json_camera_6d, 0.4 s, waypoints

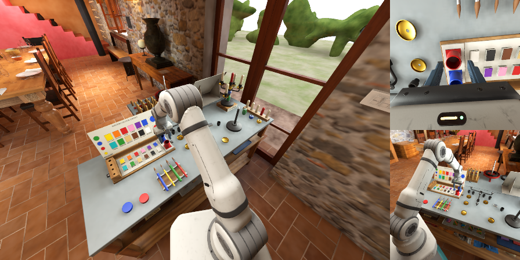R -197 64 873, 0 72 69, -79 42 -44, 54. Base. Camera 745, 0 -73 -68
{"arm": {"position": [-0.197, 0.064, 0.873], "rotation": [0.611, 0.544, -0.575, -0.792, 0.423, -0.440], "gripper": 0.054}, "base": [0.000, 0.000, 0.000]}

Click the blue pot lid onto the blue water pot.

{"arm": {"position": [-0.228, 0.087, 0.786], "rotation": [0.611, 0.542, -0.577, -0.792, 0.424, -0.440], "gripper": 0.066}, "base": [0.000, 0.000, 0.000]}
